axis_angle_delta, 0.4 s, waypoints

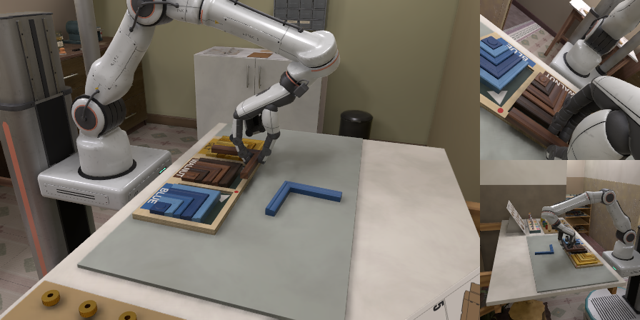R 531 -18 71, 0 0 -100, -100 -1 0, 13, tips 21 49 176, 33 84 178, 9 84 177, -14 60 80, -31 60 73. Base. Camera 767 -878 472, -28 86 -42, 95 31 0

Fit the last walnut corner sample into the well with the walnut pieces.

position: 0.0 0.0 -0.7; rotation: 0.75 -0.14 0.65 0.3; gripper: 0.0; thumb: 0.2 2.3 -0.8; index: -0.2 -1.1 -0.4; middle: -0.1 -1.0 -0.5; ring: 0.0 0.0 0.0; little: 0.1 0.0 0.0
base: 0.0 0.0 0.0
